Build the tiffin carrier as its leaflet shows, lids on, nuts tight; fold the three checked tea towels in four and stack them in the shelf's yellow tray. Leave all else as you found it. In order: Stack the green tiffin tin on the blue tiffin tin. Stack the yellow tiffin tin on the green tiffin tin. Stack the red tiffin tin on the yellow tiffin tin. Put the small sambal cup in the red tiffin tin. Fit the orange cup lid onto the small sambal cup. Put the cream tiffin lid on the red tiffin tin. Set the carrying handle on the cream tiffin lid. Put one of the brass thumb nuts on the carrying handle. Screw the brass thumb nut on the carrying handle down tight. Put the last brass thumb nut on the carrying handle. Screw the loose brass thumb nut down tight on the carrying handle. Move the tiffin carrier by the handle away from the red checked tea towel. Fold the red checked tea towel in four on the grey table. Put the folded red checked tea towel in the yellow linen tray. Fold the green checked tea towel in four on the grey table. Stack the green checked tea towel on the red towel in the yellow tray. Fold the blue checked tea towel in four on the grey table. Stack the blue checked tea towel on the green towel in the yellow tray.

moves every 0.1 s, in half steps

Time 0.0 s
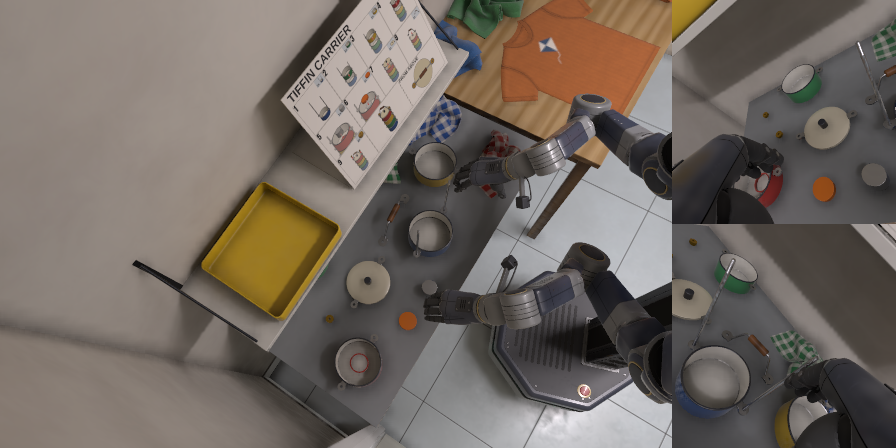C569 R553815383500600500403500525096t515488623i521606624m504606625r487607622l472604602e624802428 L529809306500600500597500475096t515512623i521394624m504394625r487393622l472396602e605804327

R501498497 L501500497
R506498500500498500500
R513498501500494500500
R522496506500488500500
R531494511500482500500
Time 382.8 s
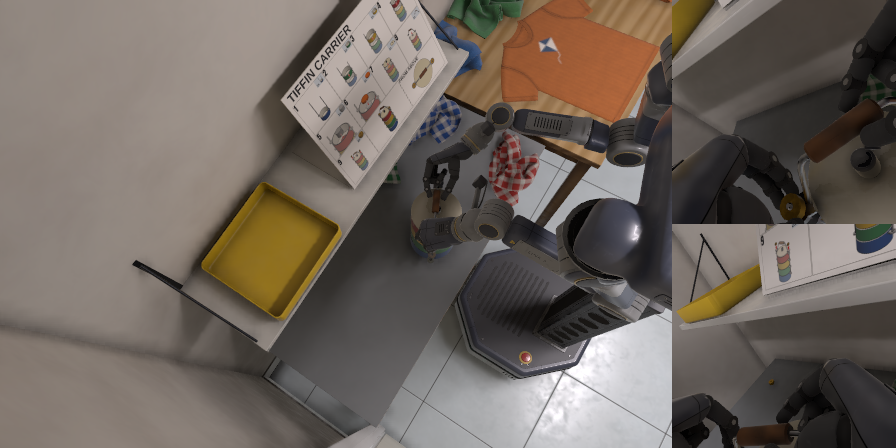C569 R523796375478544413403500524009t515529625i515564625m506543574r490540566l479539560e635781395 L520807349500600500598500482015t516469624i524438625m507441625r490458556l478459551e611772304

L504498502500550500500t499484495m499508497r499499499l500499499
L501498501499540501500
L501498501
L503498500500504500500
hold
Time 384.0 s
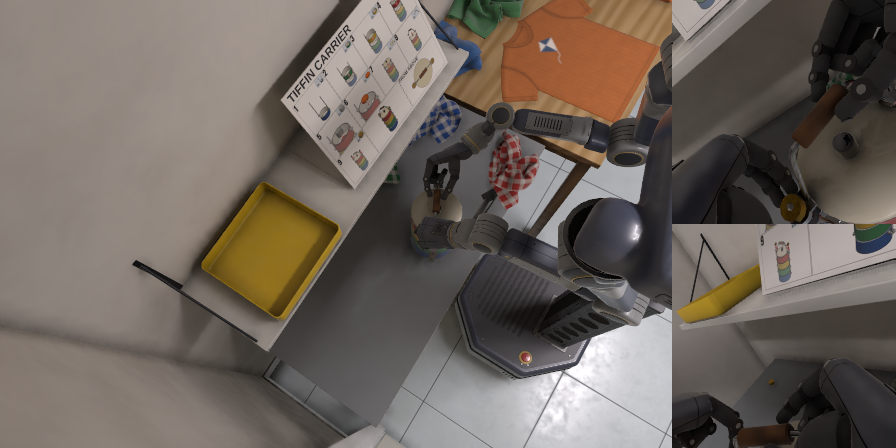C569 R523796376478544413403500524009t515529625i515564625m506543574r490540566l479539560e635781395 L520807350500600500590500456022t515473624i523434625m506437626r490457556l478458551e610772302

Lt500502500i500498500r500502506l501502505
L503500500i500499500m500496500r500501505l500502504
Lr500501503l501502504
Lr500500502l501501504
L501498499500484500500r500500502
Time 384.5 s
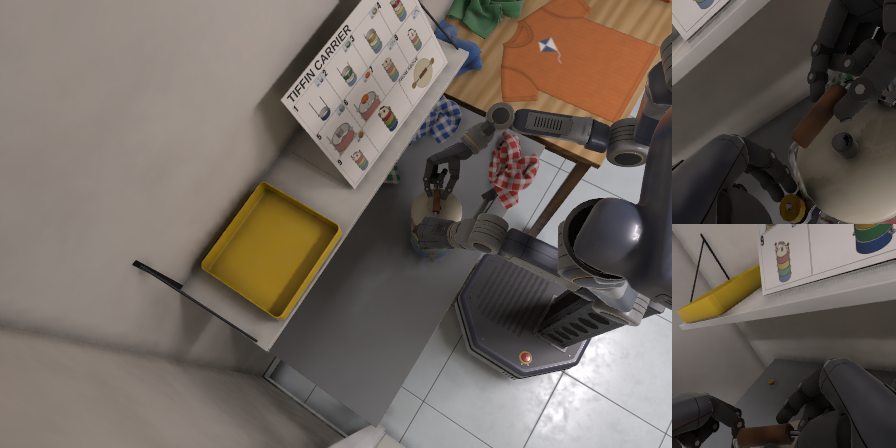C569 R523796376478544413403500524009t515529625i515564625m506543574r490540566l479539560e635781395 L520807350500600500591500458027t515474624i523432625m506432626r490459562l479461557e610772302

L501500499500454500500r500500502l500499503e510496518
L503500500500432500500r500500502l500500502
L503498500501426501500r500500502
L500498500501424501500r500500502
L501498499500424500500r500500502
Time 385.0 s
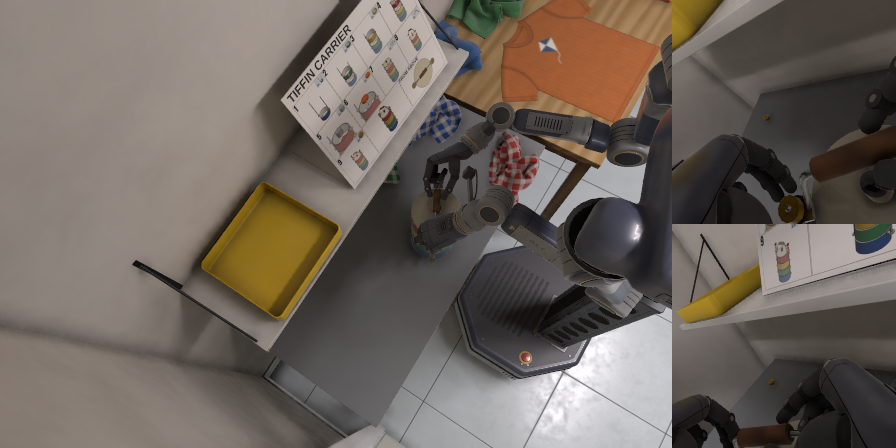C569 R523796376478544413403500524009t515529625i515564625m506543574r490540566l479539560e635781395 L520807350500600500598500520027t515474624i523432625m506432626r490459565l479461559e609773307

L500498497500426500500
L500498500500430500500
L501500499500444500500
L502500496500470500500
hold
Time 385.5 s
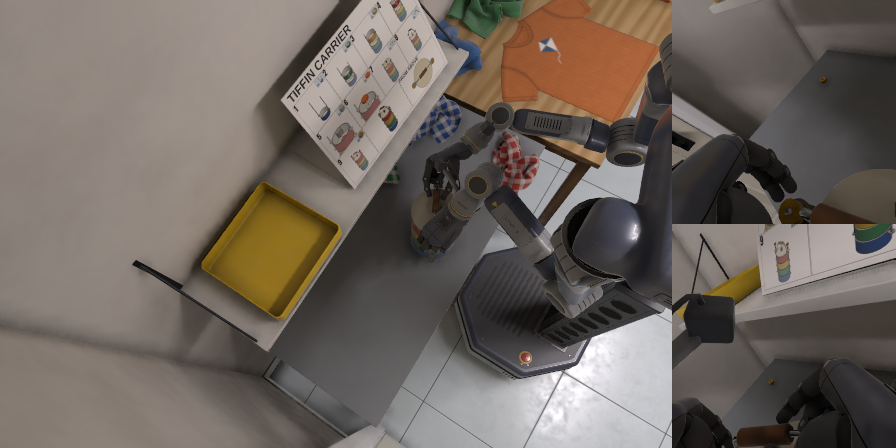C569 R523796376478544413403500524009t515529625i515564625m506543574r490540566l479539560e635781395 L520807350499600500578501563028t515475625i523432625m506432626r490459566l479461559e589779308

hold
Li500505500m500506500
hold
Li500505500m500506500
Li500506500m500505500
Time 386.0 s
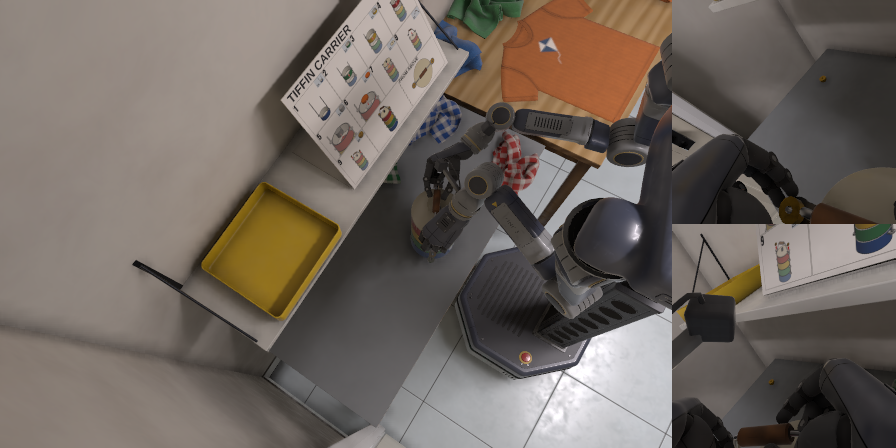C569 R523796376478544413403500524009t515529625i515564625m506543574r490540566l479539560e635781395 L520807350500600500578500563022t515474624i523437626m506438626r490459566l479461559e589780308

Lt501496499i500502499m500502499
Lt501489498i500504499m500504498r500500498l500500499
Lt502483496i499506498m500506497r500500497l501500497
Lt501485496i499507498
L501498499500506500500t501485496i499508497m500507497r500500497l501499497
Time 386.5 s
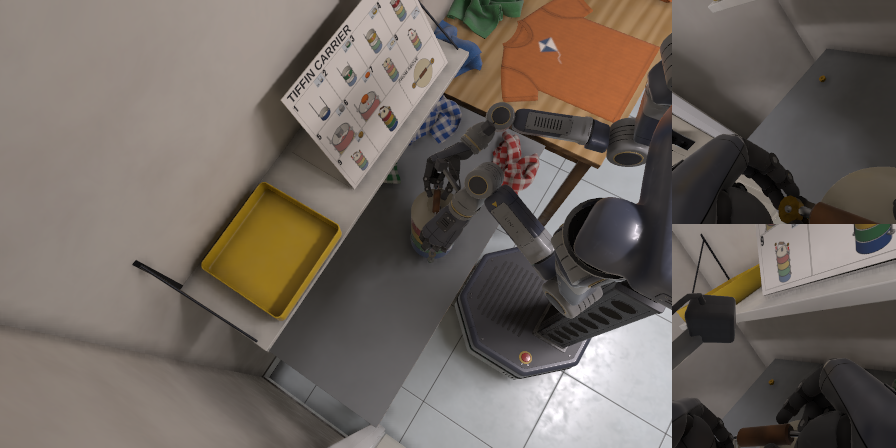C569 R523796376478544413403500524009t515529625i515564625m506543574r490540566l479539560e635781395 L520807350500600500578500562016t515471624i524439625m506441625r490460563l479461557e589780308

L501498499500526500500r500500497l501499497
L501500499500544500500
L504498499500550500500t501485495r500500497l500500498
L504498499500550500500t501484495i498508497m499507497l500500498
L503498497501548501500t501484495i498509497m499508497r500499497l500500498
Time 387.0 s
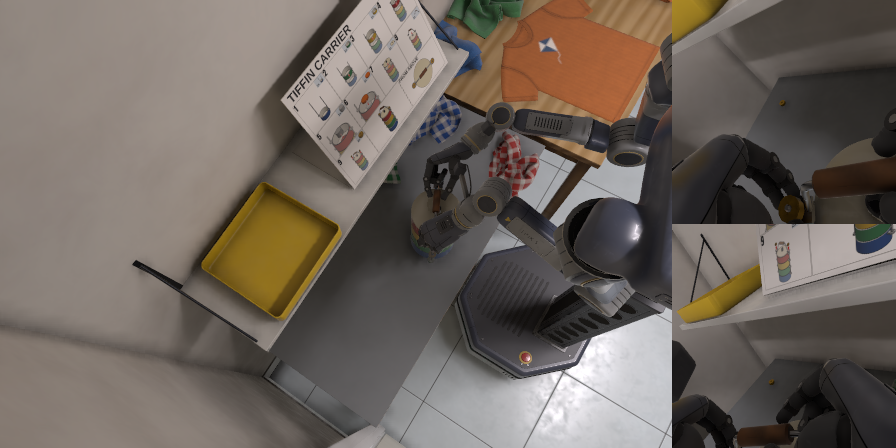C569 R523796376478544413403500524009t515529625i515564625m506543574r490540566l479539560e635781395 L520807350501600500597499526015t516470624i524439625m506441625r490460559l479460553e604775308

L501498499501548501500l500499498
L501498499499550501500m500507497r500499498
L501498499500550500500
L503500497500550500500
L503498497500550500500t500484495r500499499l500499499
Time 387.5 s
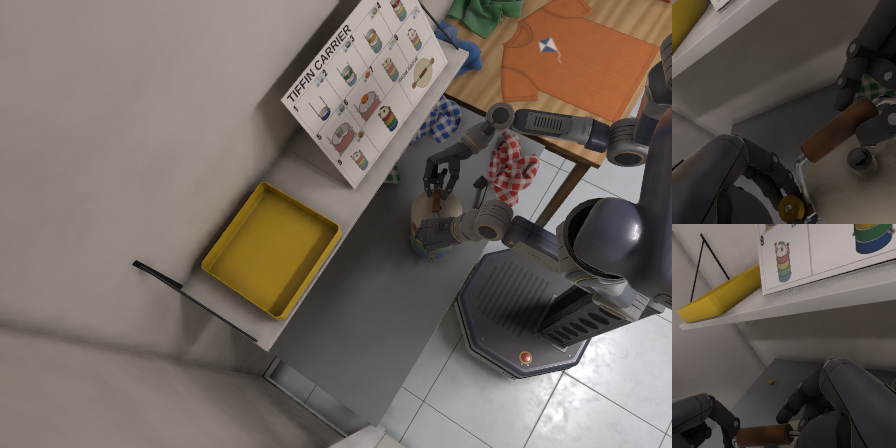C569 R523796376478544413403500524009t515529625i515564625m506543574r490540566l479539560e635781395 L520807350500600500598500479015t516470624i524439625m506442625r490459557l478459552e611772304

L503498497500550500500
L501498499501542501500t500490497i499506498m500504498
L501498499501522501500t500498500i500501500m500501500r500501500l500501501
L503498497500506500500t500501500i500499500m500499500r500501501
Lt500502500i500497500m500497500
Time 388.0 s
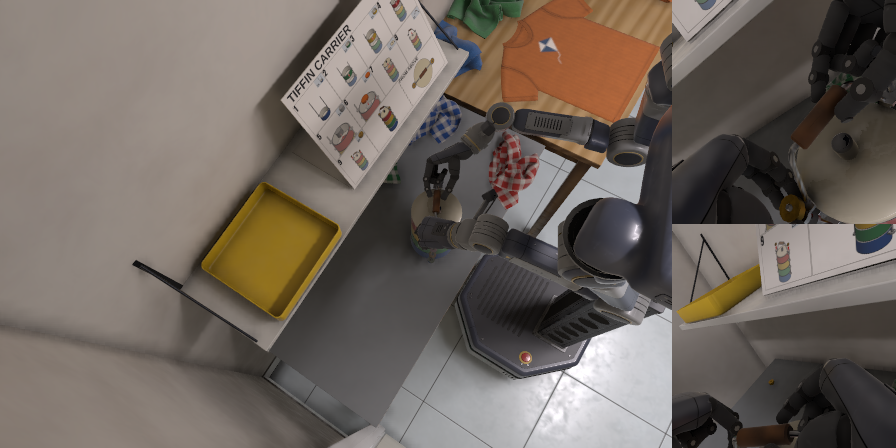C569 R523796376478544413403500524009t515529625i515564625m506543574r490540566l479539560e635781395 L520807350500600500590500456018t516472624i525437626m506440625r490459557l478459552e611772302

Lt500503500i500497500m500497500
Lt500504500i500497500m500497500
Lt500502500
Lt499500500i499498500m500495500r500500502l501500502
Li499498500r500501504
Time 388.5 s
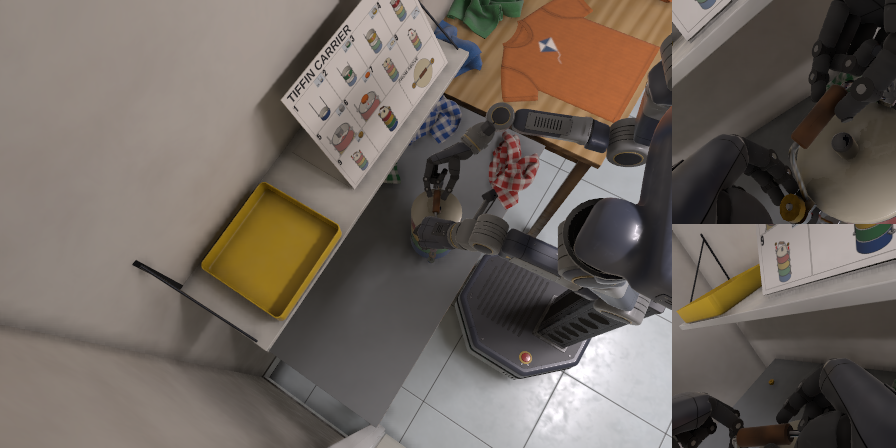C569 R523796375478544413403500524009t515529625i515564625m506543574r490540566l479539560e635781395 L520807350500600500590500456025t516474624i524434625m506435625r490459558l478460553e611772302

Ll501501505
L503500500500488500500r499499504
L503500500500460500500r500499504l500500503
L503500500500436500500r500500504l500500502
L501498499500426500500m500499500r500501503l500500502
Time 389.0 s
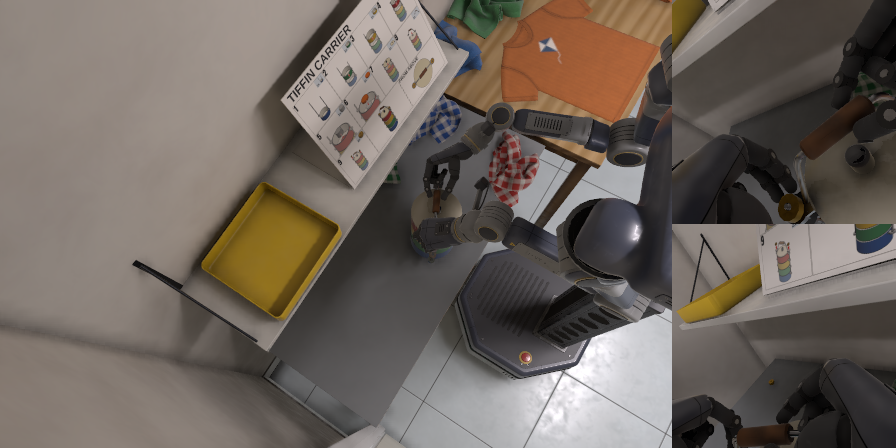C569 R523796375478544413403500524009t515529625i515564625m506543574r490540566l479539560e635781395 L521807350500600500599500489027t515474624i524432625m506433625r490459565l479460558e611771304

L500498500500424500500e476514527
L500500500500426500500
L500498500500428500500l500501501
L500498500500430500500
L501498499500438500500
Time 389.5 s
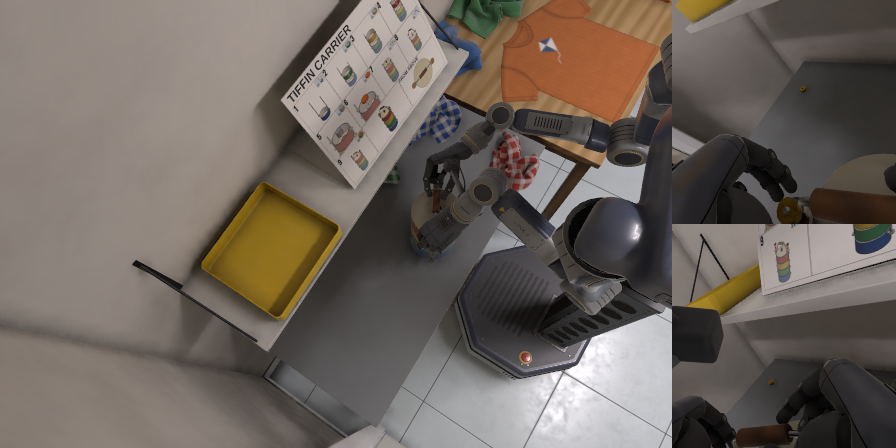C569 R523796376478544413403500524009t515529625i515564625m506543574r490540566l479539560e635781395 L520807350500600500584500554027t515474624i524432625m506432625r490460566l478461560e598777309

L502500496500462500500
hold
hold
Lt500501500i500505500m500504500
Lm500505500
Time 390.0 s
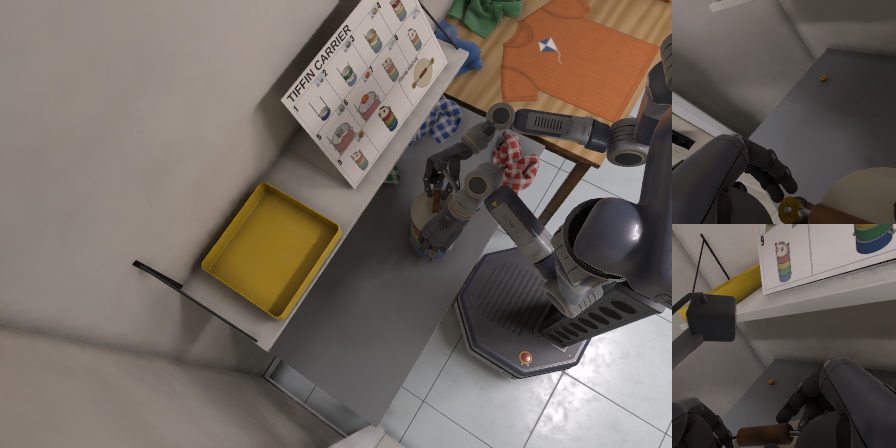C569 R523796375478544413403500524009t515529625i515564625m506543574r490540566l479539560e635781395 L520807350500600500578500563027t515474624i524433626m506433625r490460566l478461560e589779308

Li500506500
L501500499i500506500m500505500
Lm500505500
Lt500499500i500501500m501500500
Lt500494499i499503499m500500499r500500499l501500499
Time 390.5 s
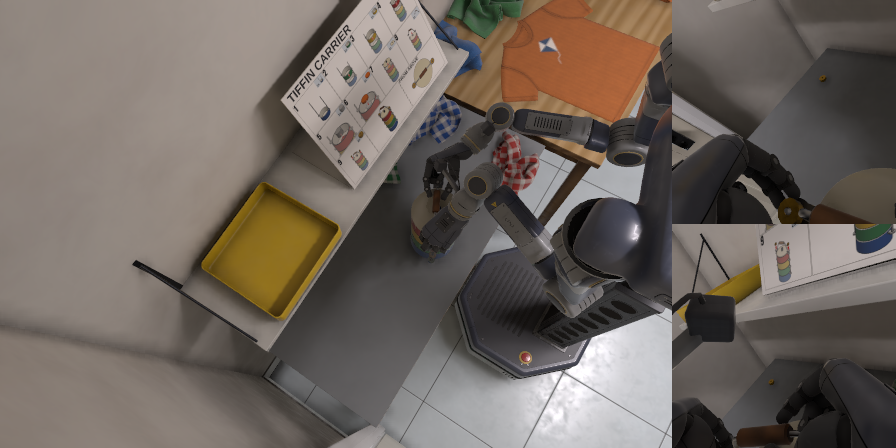C569 R523796375478544413403500524009t515529625i515564625m506543574r490540566l479539560e635781395 L520807350500600500578500563021t515475624i524440626m506439625r490460566l478461560e589779308

Lt501488498i499505498m500502498r500500497l501500497
Lt501486496i499507497m500505497
Lt501490498i499506498m500503499r500500497l501500497
L501498499500502500500t501489497i498508497m500504499r500500497l501499497
L501498499500520500500t501490498
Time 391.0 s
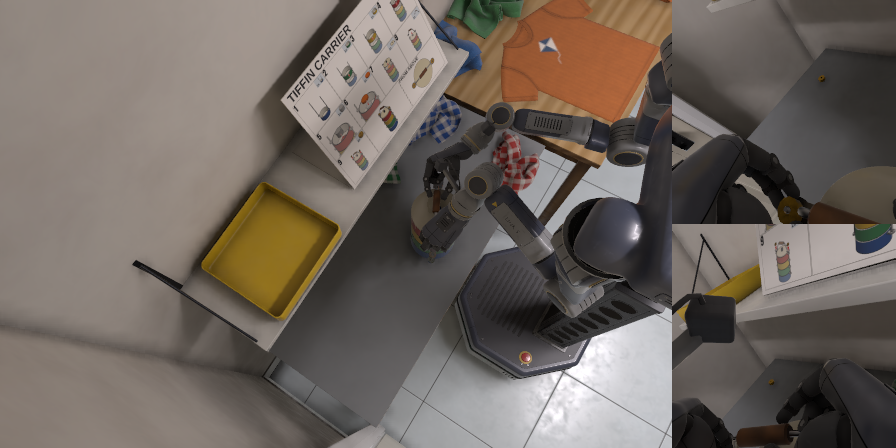C569 R523796376478544413403500524009t515529625i515564625m506543574r490540566l479539560e635781395 L520807350500600500580500561017t515471624i524440625m506440624r490460561l479461555e589779308

L501498499500540500500r500500497l500500498
L504498499500548500500i499508498r500499497l500500498
L504498499501550501500t501487497i499509498m500504499l500500498
L503498497500550503500t501486496i499510497m500505498r500499498l500499498
L501498499500550503500t501484495i498511496m500506497r500499498
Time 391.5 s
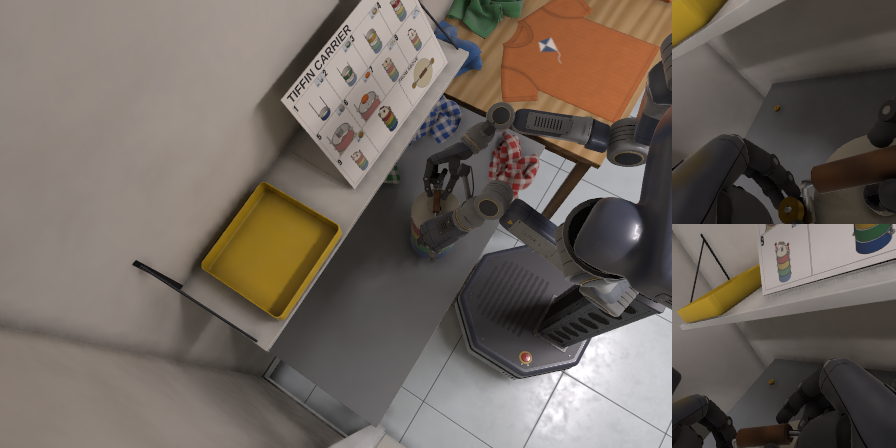C569 R523796376478544413403500524009t515529625i515564625m506543574r490540566l479539560e635781395 L520807350500600500598500519016t516471624i524440626m506441624r490459558l479460552e606774308

L501498499500550500500l500499499
L501498499500550500500r499499499l500499499
L501500499500550500500m499505498r499499499
L501498499500550500500t500487497i498509497m499504499l500499499
L501498499500550500500t499490497i498508497m500503499r500498499
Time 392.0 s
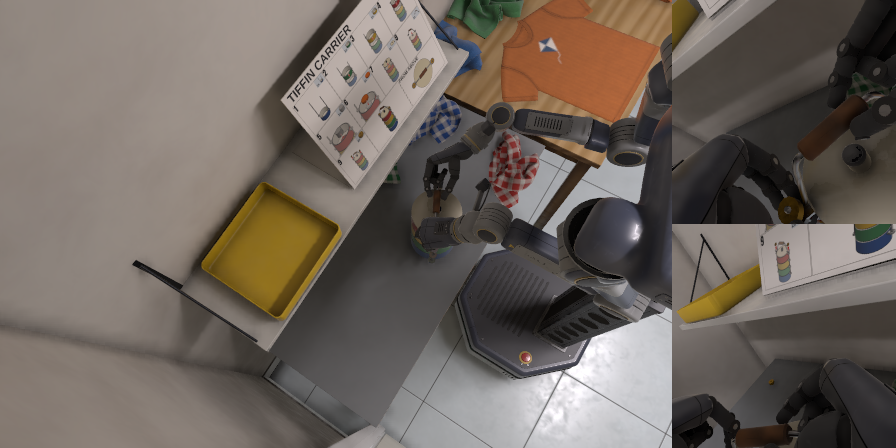C569 R523796376478544413403500524009t515529625i515564625m506543574r490540566l479539560e635781395 L520807350501600500596499472016t516471624i524440626m506441624r490458556l478459551e611771304

L500498497501546501500t500488497i498509497
L500498497501528501500t500486496i498510497m500504498
Lt500484495m500505497
Li498511496m499505498
hold
Lt500488497i498508497m500504499
Lt500496499i499502499m501501499
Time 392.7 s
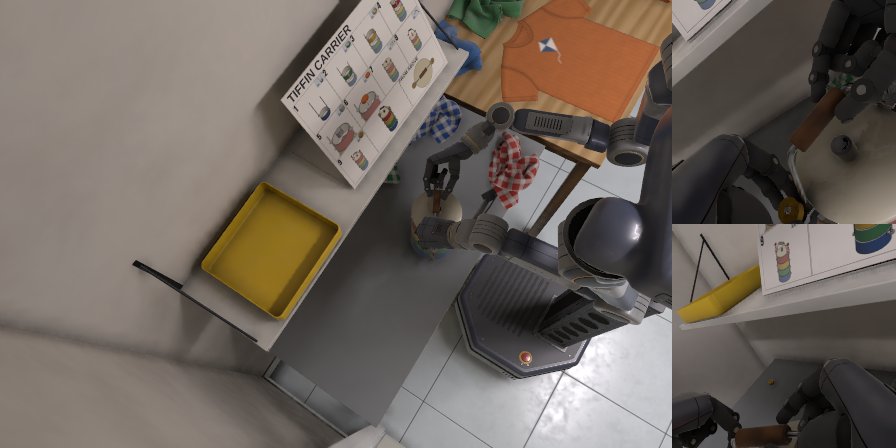C569 R523796376478544413403500524009t515529625i515564625m506543574r490540566l479539560e635781395 L520807350500600500590500456016t516471624i524440626m506441624r490457556l478458551e611772302

Lt500501500i500499500m501499500
Lt500502500i500498500m500498500
Lt500503500i500497500m500497500
Lt500504500i500496500m500496500
hold
Lt499500500i500495500m500496500r500502504l500501504
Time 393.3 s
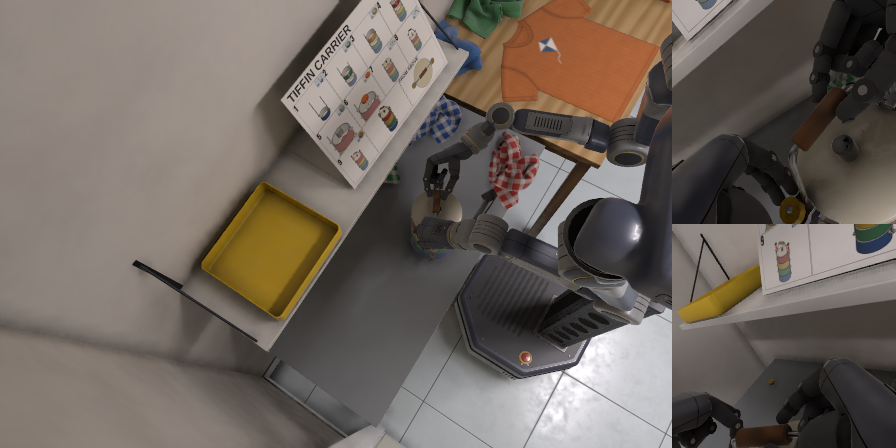C569 R523796376478544413403500524009t515529625i515564625m506543574r490540566l479539560e635781395 L520807350500600500590500456026t516476624i524435626m507436624r490457556l478458551e611772302

L504500499500496500500m500496500r500501503l500501503
L504500499500470500500i500498500m500497501r500502506l501502506
L503500500500440500500t500499500m500498501r500501503l500501502
L503500500500428500500l500500502
L500498500500426500500r500502503l500500502e482512527
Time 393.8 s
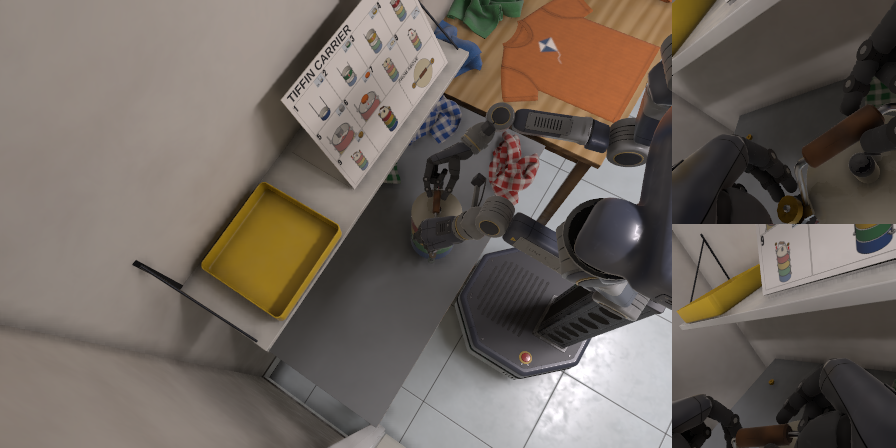C569 R523796375478544413403500524009t515529625i515564625m506543574r490540566l479539560e635781395 L521807350500600500600500492028t515475624i524432626m507433625r490459561l478460556e611771305

L500498500500424500500r500501504
L501498499500424500500r500501503
L501498499500430500500r500500502l501500502
L500500500500434500500
L500500497500454500500
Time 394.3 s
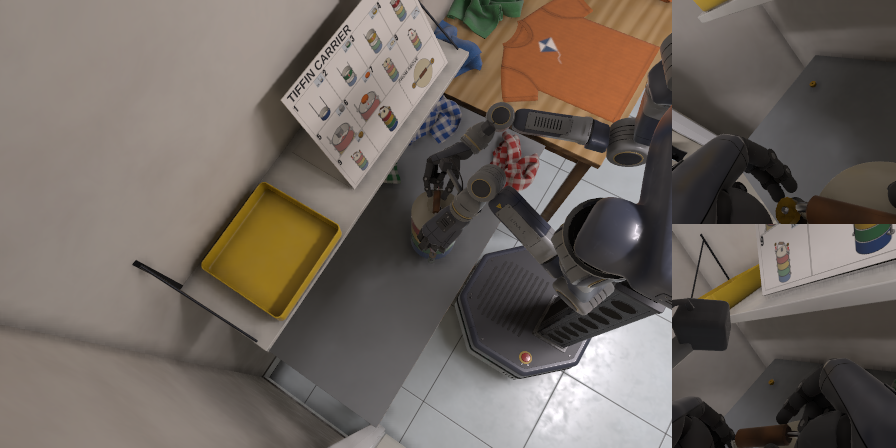C569 R523796376478544413403500524009t515529625i515564625m506543574r490540566l479539560e635781395 L520807350499600500580501560028t515475624i524432626m506433625r490460566l479460559e594778309

Ll500501501
hold
Rt499501499 Lt500499500i500504499m500502500
Lt500490500i500507499m500505500
L501500499500500500500m500505500
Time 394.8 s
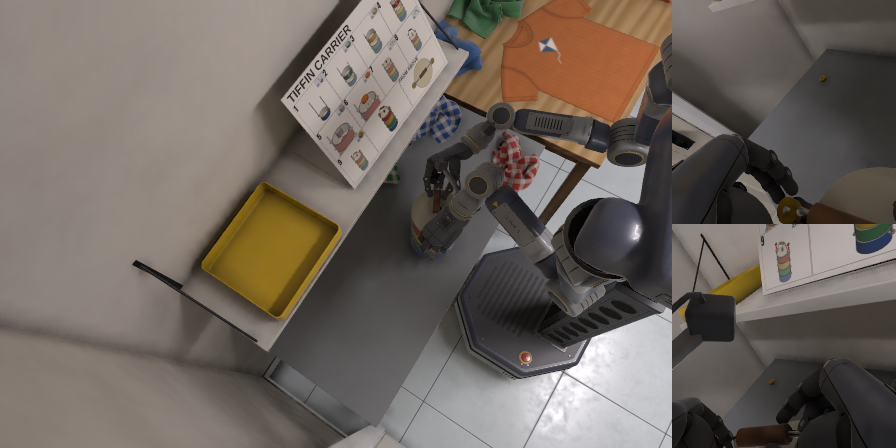C569 R523796375478544413403500524009t515530624i515564625m506543574r490540566l479539560e635781395 L520807350500600500578500563020t515471625i524437625m506436625r490460566l478461560e590779309

L501500499t500499500i500505500m500505500
Lt500503500i500504501
Lt500493498i499501500m500502499r500499500
Lt501484496i499502499m500504498r500499498l501499498
Lt501483496i499502498r500500497
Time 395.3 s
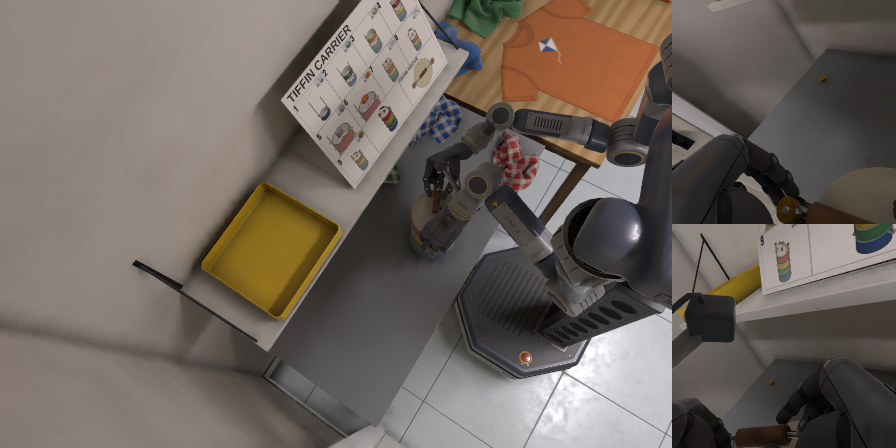C569 R523796376478544413403500524009t515530624i515564625m506543574r490540566l479539560e635781395 L520807350500600500578500563017t516469624i524439625m507438625r490460565l479461559e590779309

Li499504498m499505498r500500497l501499497
L501498499500514500500t501485495i499506498m499507497r500500497
L500498497500536500500t501484495r500500497l500500498
L500500497500548500500r500500497l500500498
L503500497500550500500t500485495i499507498r500500497l500500498
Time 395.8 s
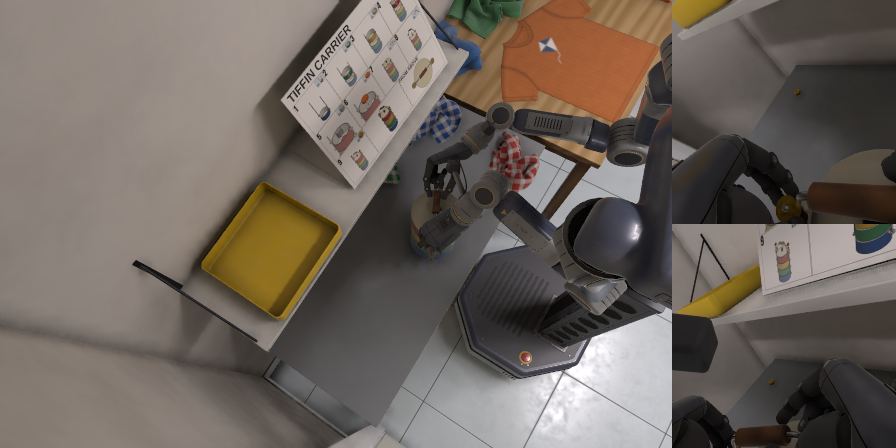C569 R523796376478544413403500524009t515530624i515564625m506543574r490540566l479539560e635781395 L520807350501600500592499540015t516468624i524438625m506437625r490460560l479460555e600777309

L503498497501548501500l500499498
L500498497500548503500t499484495m500508497r500499497l500499498
L500498497499550501500i499508497l500499498
L501498499500550500500l500499498
L501500499500550500500r499499499l500499498
